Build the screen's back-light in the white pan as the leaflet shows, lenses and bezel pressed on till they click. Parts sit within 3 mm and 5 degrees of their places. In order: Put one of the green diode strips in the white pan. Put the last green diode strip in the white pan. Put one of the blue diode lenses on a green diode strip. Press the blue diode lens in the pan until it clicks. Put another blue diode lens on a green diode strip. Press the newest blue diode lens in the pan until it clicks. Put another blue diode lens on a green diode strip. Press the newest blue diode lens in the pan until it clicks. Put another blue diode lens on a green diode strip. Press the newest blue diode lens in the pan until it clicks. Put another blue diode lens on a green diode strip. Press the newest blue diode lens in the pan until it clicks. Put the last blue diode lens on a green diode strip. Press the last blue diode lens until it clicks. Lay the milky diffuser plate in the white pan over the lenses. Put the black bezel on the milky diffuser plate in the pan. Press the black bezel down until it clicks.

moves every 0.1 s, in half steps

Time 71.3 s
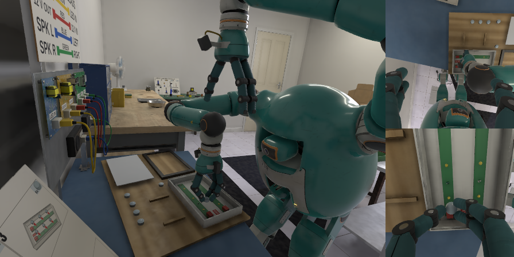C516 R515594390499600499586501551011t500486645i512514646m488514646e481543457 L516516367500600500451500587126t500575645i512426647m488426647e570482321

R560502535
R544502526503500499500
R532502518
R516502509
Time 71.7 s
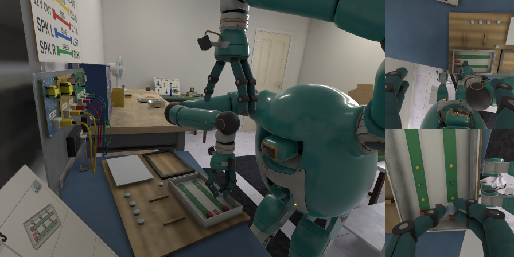C516 R526594396500600500586500551011t500486645i512514646m488514646e482545457 L516516367500600500451500587126t500575645i512426647m488426647e570482321

hold
R500500500501500498500
hold
R498502499
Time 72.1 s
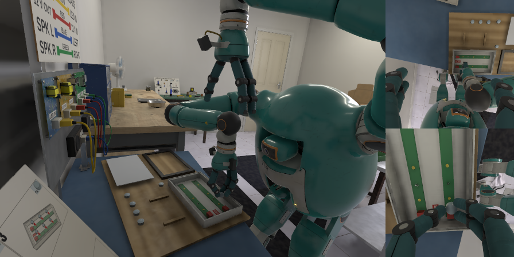C516 R526594397500600500586500551011t500486645i512514646m488514646e482545457 L516516367500600500451501587126t500575645i512426647m488426647e570482321

R496516501504500495500
R491530503505500491500
R493532502
R497524501501500498500
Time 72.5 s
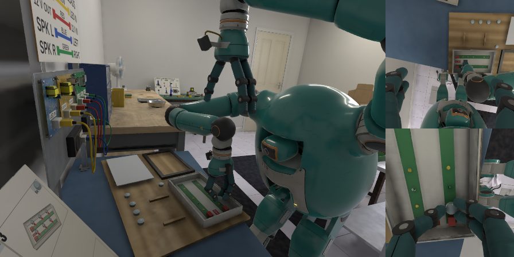C516 R525599397505600502586495551011t500486645i512514646m488514646e482548459 L516516367500600500451501587126t500575645i512426647m488426647e570482321

R502518501
R500512500
R500508500
R500506500
